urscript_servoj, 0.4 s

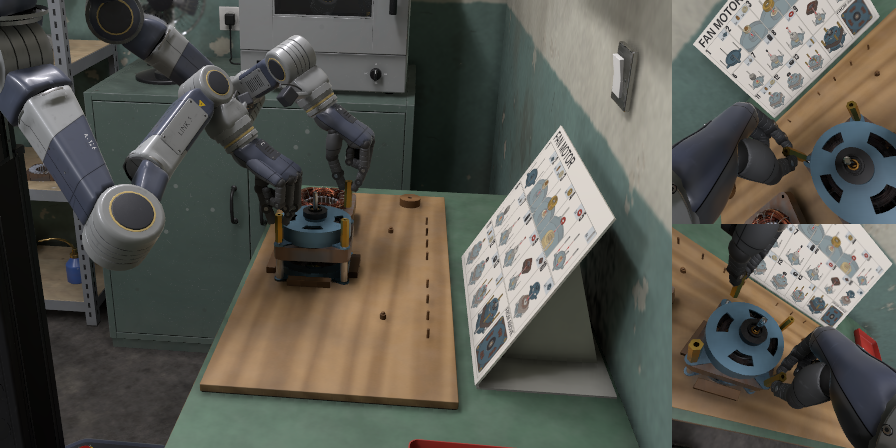R joints 26 50 -81 113 15 -104 73, 440 -55 130, 0 1 -100, 99 -14 0, 1, tips 15 34 125, 16 57 126, 6 43 74, -10 40 65, -21 39 59. L joints 22 52 -61 95 25 -87 38, 546 58 155, 0 0 -100, -99 17 0, 1, tips 17 -35 124, 18 -57 125, 6 -45 63, -10 -43 56, -22 -41 51. Torso joints 644. Base. Camera 659 -1272 643, -9 92 -39, 99 11 2
servoj([0.4548, 0.8648, -1.4163, 1.9781, 0.2698, -1.8090, 1.2809]) # right
rq_move(252) # right
set_thumb([0.015, 0.034, 0.125]) # right
set_index([0.016, 0.057, 0.126]) # right
set_middle([0.006, 0.043, 0.074]) # right
set_ring([-0.010, 0.040, 0.065]) # right
set_little([-0.021, 0.039, 0.059]) # right
servoj([0.3845, 0.9039, -1.0622, 1.6585, 0.4388, -1.5217, 0.6692]) # left
rq_move(254) # left
set_thumb([0.017, -0.035, 0.124]) # left
set_index([0.018, -0.057, 0.125]) # left
set_middle([0.006, -0.045, 0.063]) # left
set_ring([-0.010, -0.043, 0.056]) # left
set_little([-0.022, -0.041, 0.051]) # left
set_torso([0.644])
set_base([0.000, 0.000, 0.0000])

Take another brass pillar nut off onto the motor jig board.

servoj([0.7369, 0.9407, -1.5065, 2.0092, 0.6026, -1.3623, 0.6682]) # right
rq_move(255) # right
set_thumb([0.017, 0.053, 0.118]) # right
set_index([0.019, 0.039, 0.118]) # right
set_middle([0.006, 0.043, 0.069]) # right
set_ring([-0.009, 0.040, 0.060]) # right
set_little([-0.020, 0.039, 0.055]) # right
servoj([0.3855, 0.9013, -1.0635, 1.6580, 0.4372, -1.5192, 0.6689]) # left
rq_move(255) # left
set_thumb([0.017, -0.050, 0.119]) # left
set_index([0.019, -0.041, 0.118]) # left
set_little([-0.021, -0.041, 0.051]) # left
set_torso([0.645])
